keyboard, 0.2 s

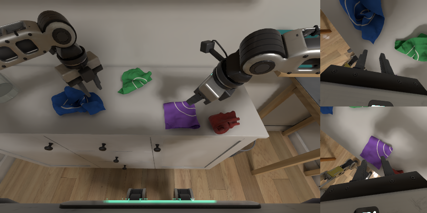R 112 325 272, -32 91 27, 66 0 75, 41. L -242 350 327, -4 100 4, 67 -1 75, 36. Base. Head 0 54. Camera 1285, 0 81 58, 100 0 0

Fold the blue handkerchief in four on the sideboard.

L> a6 f20 w4 k1 q7 l1
